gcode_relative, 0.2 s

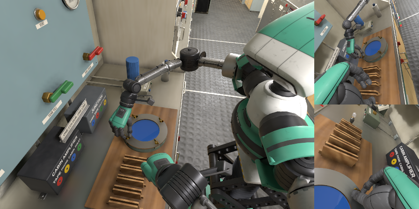R 558 -4 59, -1 0 -100, 34 94 0, 0, tips 39 40 123, 21 55 125, 6 44 74, -10 40 66, -21 39 59. L 364 254 220, 0 0 -100, -46 89 0, 25, tips 15 -27 124, 23 -67 126, 6 -68 125, -10 -40 66, -22 -39 59. Base. Camera 366 493 722, 8 -73 -68, -99 -14 4

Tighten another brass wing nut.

T1 M100 (thumb) -1.8 7.2 -3.4
T1 M100 (index) -0.1 -9.2 -4.3
T2 G91 G1 X0.0 Y0.0 Z0.0 A0.0 B0.0 C0.0 S25.3
